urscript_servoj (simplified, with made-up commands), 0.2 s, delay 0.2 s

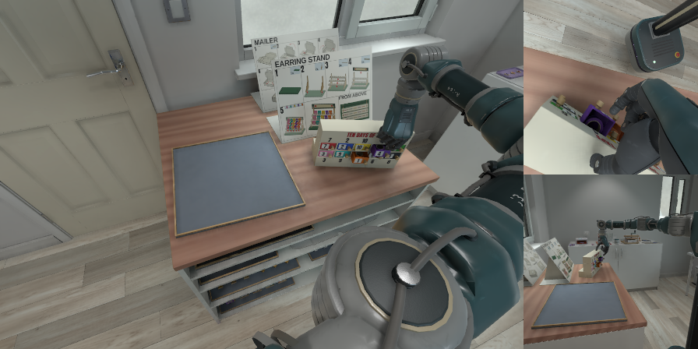R joints 89 114 -89 73 -89 94 12, 167 -738 979, 33 -43 -84, -51 67 -54, 37, tips 15 11 125, 15 84 125, 6 44 74, -10 40 66, -22 39 60. Torso joints 700. Base. Head -50 48. Camera 101 -68 1420, 43 -51 -74, -77 -64 0
servoj([1.5461, 1.9905, -1.5557, 1.2746, -1.5487, 1.6347, 0.2024])
rq_move(156)
set_thumb([0.015, 0.011, 0.125])
set_index([0.015, 0.084, 0.125])
set_middle([0.006, 0.044, 0.074])
set_ring([-0.010, 0.040, 0.066])
set_little([-0.022, 0.039, 0.060])
set_torso([0.700])
set_base([0.000, 0.000, 0.0000])
set_head([-0.8720, 0.8330])

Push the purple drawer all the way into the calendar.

servoj([1.5514, 2.0113, -1.5656, 1.3062, -1.5517, 1.6058, 0.2124])
rq_move(153)
set_thumb([0.015, 0.010, 0.125])
set_index([0.015, 0.083, 0.125])
set_middle([0.007, 0.044, 0.074])
set_ring([-0.010, 0.040, 0.067])
set_little([-0.021, 0.039, 0.060])
set_base([0.000, 0.000, 0.0002])
